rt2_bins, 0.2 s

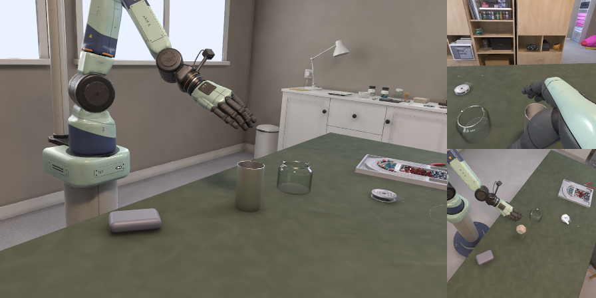R 486 147 209, 35 53 -77, 92 -34 18, 96, tips 15 -12 123, 21 106 124, 4 106 125, -13 107 122, -28 104 102. Camera 1080 -667 398, -60 76 -26, 77 63 6

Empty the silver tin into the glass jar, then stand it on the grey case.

0 129 103 110 154 122 118 0 128 128 128 128 128 128 128 128 128 128 128 128 128 128 128
